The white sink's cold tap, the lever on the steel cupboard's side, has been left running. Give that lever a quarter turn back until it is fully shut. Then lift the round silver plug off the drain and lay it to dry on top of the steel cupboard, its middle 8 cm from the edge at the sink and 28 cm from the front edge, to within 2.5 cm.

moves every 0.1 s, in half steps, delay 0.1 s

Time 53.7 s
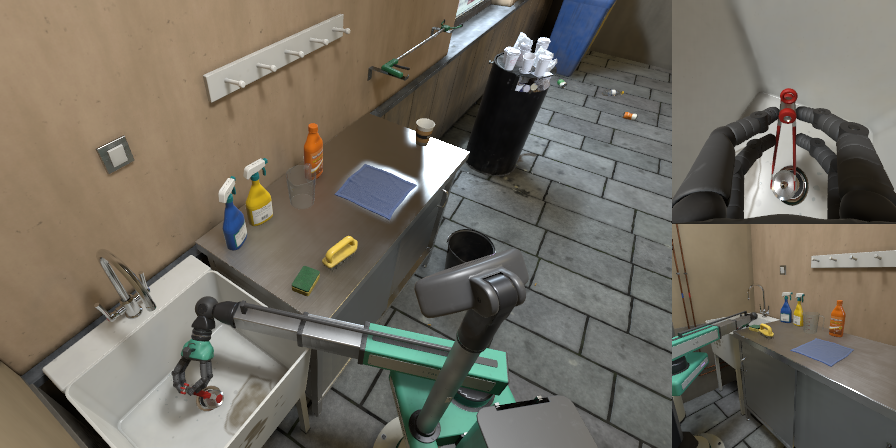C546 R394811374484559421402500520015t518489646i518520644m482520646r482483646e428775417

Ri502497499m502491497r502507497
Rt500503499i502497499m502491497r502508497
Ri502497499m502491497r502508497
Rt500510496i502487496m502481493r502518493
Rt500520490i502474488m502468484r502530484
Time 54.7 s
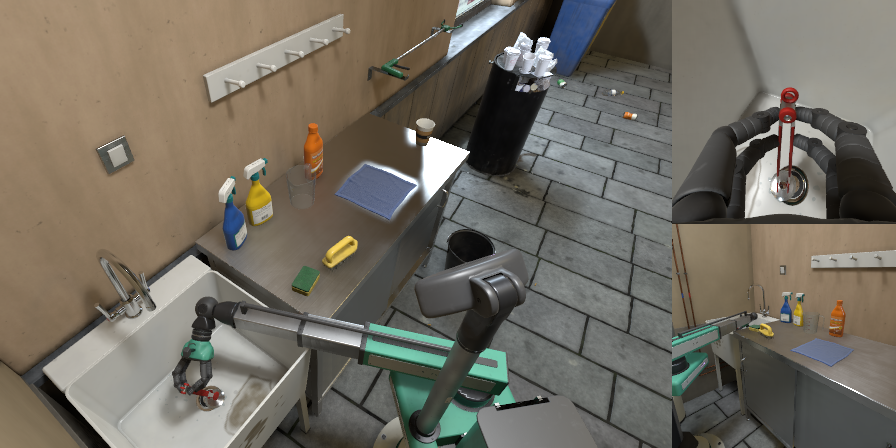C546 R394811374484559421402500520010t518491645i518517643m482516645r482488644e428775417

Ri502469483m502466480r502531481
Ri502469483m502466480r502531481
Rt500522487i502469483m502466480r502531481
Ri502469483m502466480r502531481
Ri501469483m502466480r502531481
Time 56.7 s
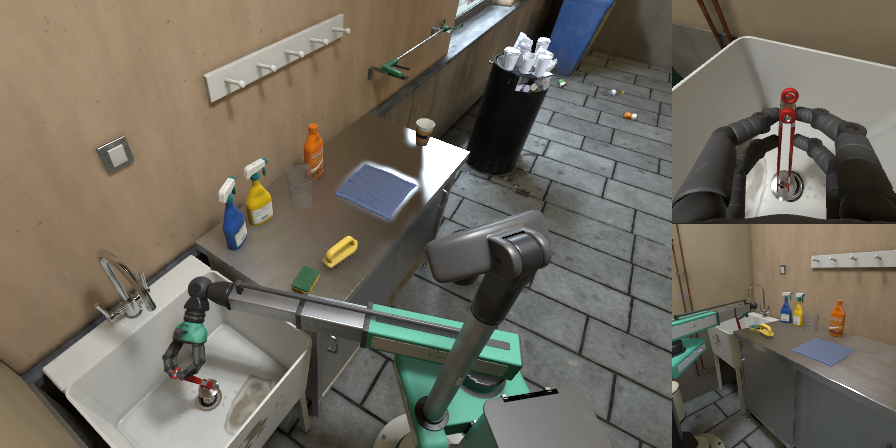C546 R394782374484558420402500520010t518491645i518517643m482516645r482488644e428746418

R500452500i501469483m502466481r502531481e499458502
R500450500i501469483m502466481r502531481e499458502
R500450500i501469483m502466481r502531481e499458502
R502450501i501469483m502466481r502531481e499458502
R502450501i501469483m502466481r502531481e499458502
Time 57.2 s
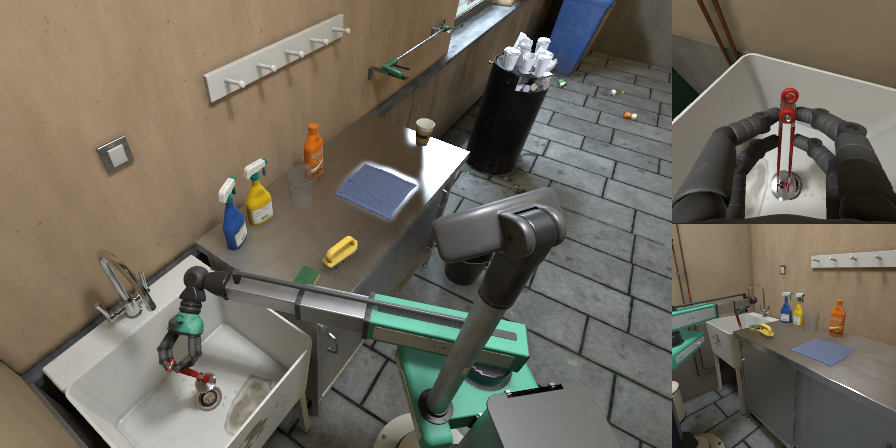C546 R394770374484557420402500520010t518491645i518517643m482516645r482488644e428733418

R500450500i501469483m502466481r502531481e499458502
R500450500i501469483m502466481r502531481e498458501
R500450500i501469483m502466481r502531481e499458502
R500450500i501469483m502466481r502531481e499458502
R500452500i501469483m502466481r502531481e498458501
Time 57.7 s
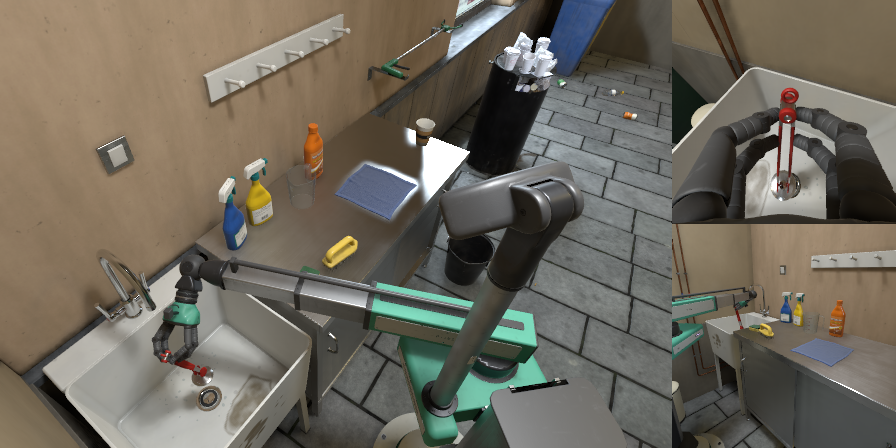C546 R394757374484557420402500520010t518491645i518517643m482516645r482488644e428721418

R500452500i501469483m502466481r502531481e499458502
R500450500i501469483m502466481r502531481e499458502
R500452500i501469483m502466481r502531481e499458502
R500452500i501469483m502466481r502531481e499458502
R500450500i501469483m502466481r502531481e499458502
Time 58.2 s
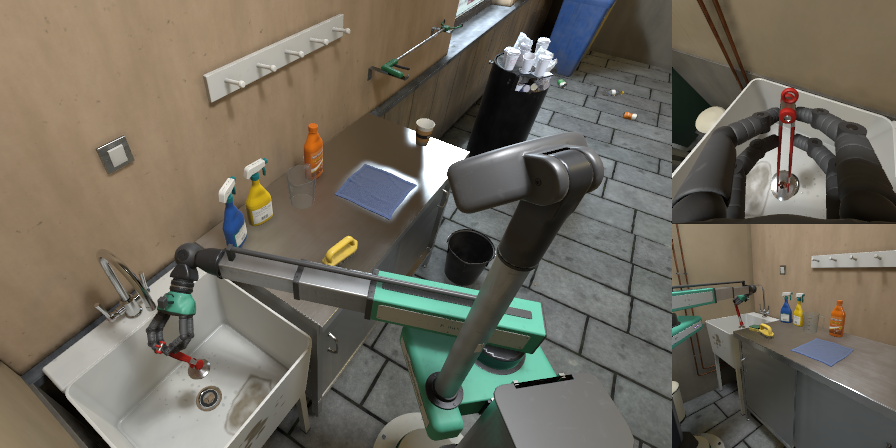C546 R394745374484558420402500520010t518491645i518517643m482516645r482488644e428708418

R500450500i501469483m502466481r502531481e499458502
R500450500i501469483m502466481r502531481e499458502
R500450500i501469483m502466481r502531481e499458502
R500452500i501469483m502466481r502531481e499458502
R502456501i501469483m502466481r502531481e500458500
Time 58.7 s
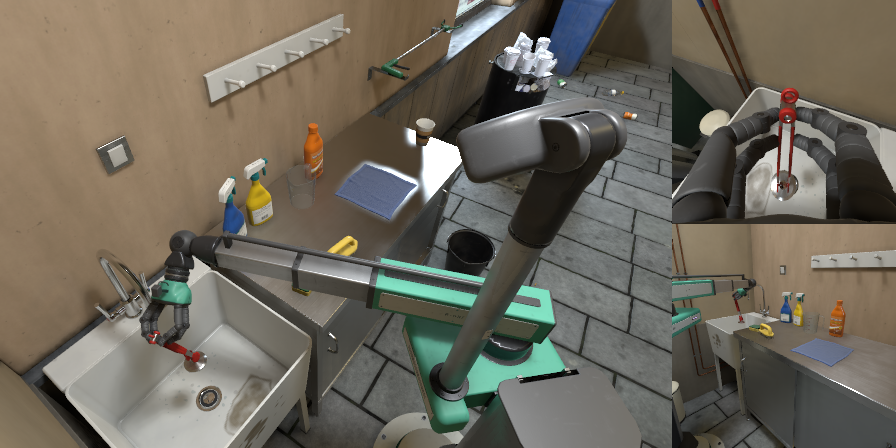C546 R394732374484557420402500520010t518491645i518517643m482516645r482488644e428696418

R502462501i501469483m502466481r502531481e499458498
R500470500i501469483m502466481r502531481e499464498
R498478499i501469483m502466481r502531481e498478499
R500488500i501469483m502466481r502532481e498488499
Ri501469483m502466481r502532481
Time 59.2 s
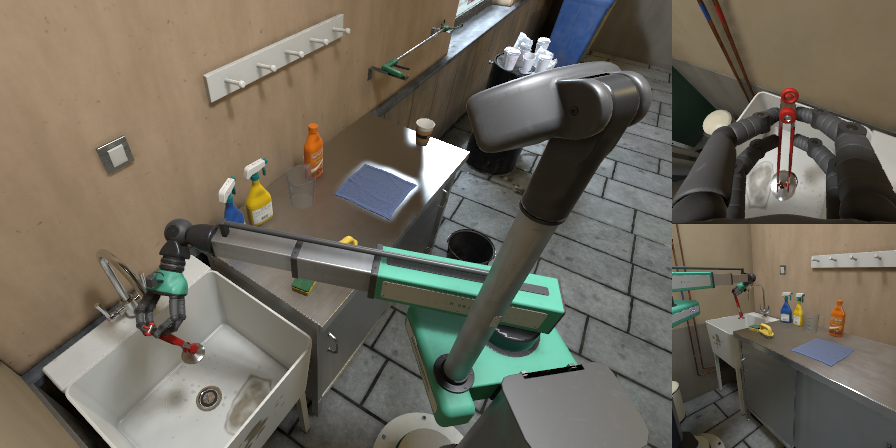C546 R394724374484559421402500520010t518491645i518517643m482516645r482488644e428687417

Ri501469483m502466481r502531481
Ri501469483m502466481r502531481
Ri501469483m502466481r502531481
Ri501469483m502466481r502531481
R501498502t500522488i501469483m502466481r502531481
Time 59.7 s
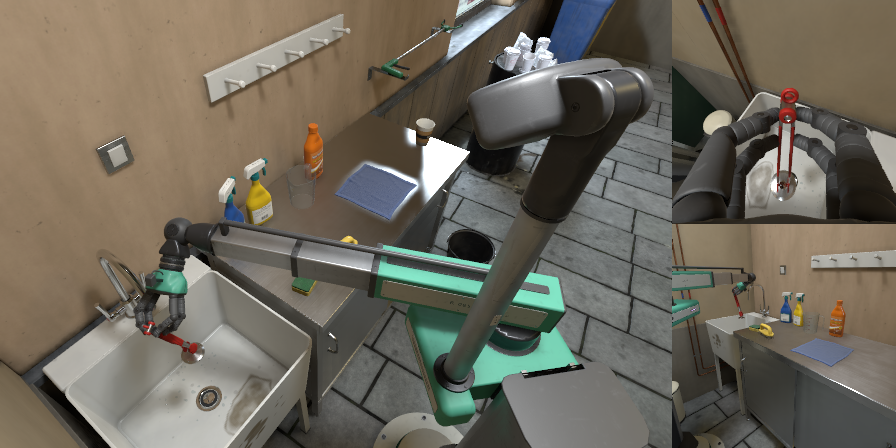C546 R394724374484559421402500520010t518491645i518517643m482516645r482488644e428687417

R511494520498502501500i501469483m502466481r502532481
R521488542494506500500i501469483m502466481r502532481
R532482562491510502500i501469483m502466481r502532481
R537478572489510503500i501469483m502466481r502532481
R539476578489510503500i501469483m502466481r502531481
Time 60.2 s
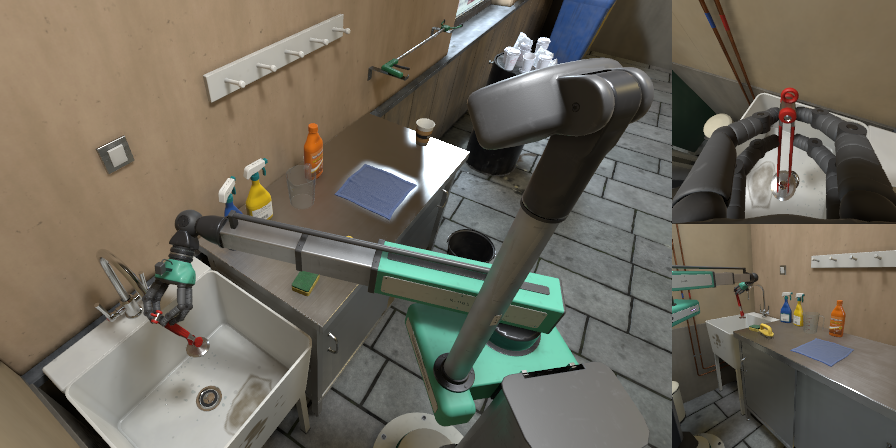C546 R399721385479554418403500525011t518491645i518517643m482516645r482488644e437687430

R541478581489512503500i501469483m502466481r502532481
R542480583489512503500t500522487i501469483m502466481r502532481
R542482583489512503500i501469483m502466481r502532481
R542484583491510503500i501469483m502466481r502532481
R544486582493510504500i501469483m502466482r502532481
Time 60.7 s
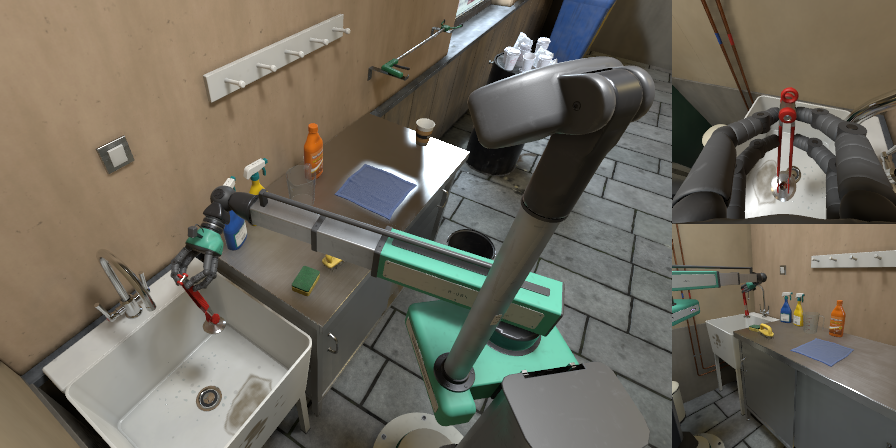C546 R410715408468544416406500535011t518491645i518517643m482516645r482488644e454687451

R546490583495510503500i501469483m502466482r502532481
R548492583498508501500i501469483m502466482r502532481
R546494583498508501500i501469483m502466481r502531481
R549496581498508499500i501469483m502466481r502531481
R549498581500508500500i501469483m502466481r502531481
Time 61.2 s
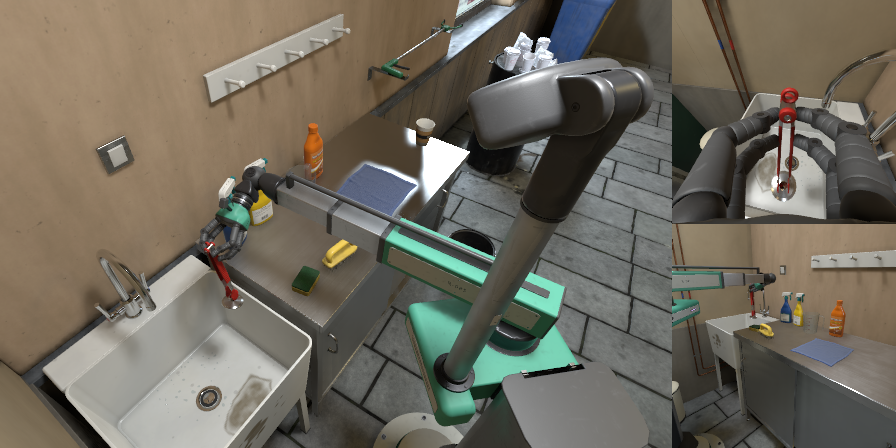C546 R423712431460540417410500543011t518491645i518517643m482516645r482488644e470687470

R549500581500508500500i501469483m502466481r502531481
R549502581501508498500i501469483m502466481r502531481
R549504579502508499500i501469483m502466482r502531481
R549510579505508497500i501469483m502466482r502531481
R545516574507508496500i501469483m502466481r502531481
